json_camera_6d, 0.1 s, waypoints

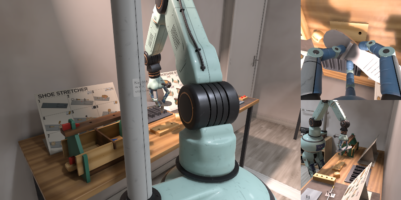R 50 12 1046, 18 89 42, -95 27 -15, 38, tips 0 -21 143, 27 12 146, -27 13 146. Base. Camera 510, -1 -95 -30
{"arm": {"position": [0.050, 0.012, 1.046], "rotation": [0.246, 0.377, -0.893, -0.952, 0.266, -0.151], "gripper": 0.038, "thumb": [0.000, -0.021, 0.143], "index": [0.027, 0.012, 0.146], "middle": [-0.027, 0.013, 0.146]}, "base": [0.000, 0.000, 0.000]}

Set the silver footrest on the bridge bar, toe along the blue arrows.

{"arm": {"position": [0.020, -0.012, 1.011], "rotation": [-0.009, 0.395, -0.919, -0.990, 0.128, 0.065], "gripper": 0.023, "thumb": [0.000, -0.007, 0.137], "index": [-0.006, 0.000, 0.128], "middle": [0.006, 0.001, 0.129]}, "base": [0.000, 0.000, 0.000]}
